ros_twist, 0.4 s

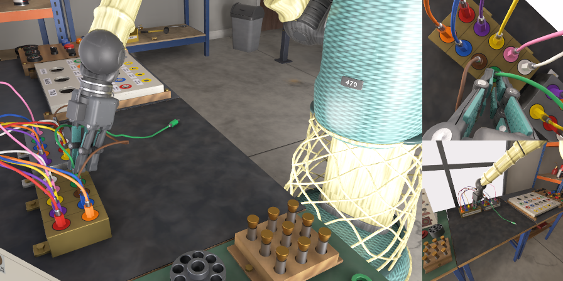R 866 -281 91, 38 4 -92, 9 -100 0, 8. Base. Camera 1173 352 531, -64 -57 -51, -67 74 0

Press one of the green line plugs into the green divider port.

twist: {linear: {x: 0.000, y: 0.000, z: -0.012}, angular: {x: 0.00, y: 0.00, z: 0.00}}
gripper: {position: 0.000}
cmd_vel: {linear: {x: 0.000, y: 0.000}, angular: {z: 0.000}}
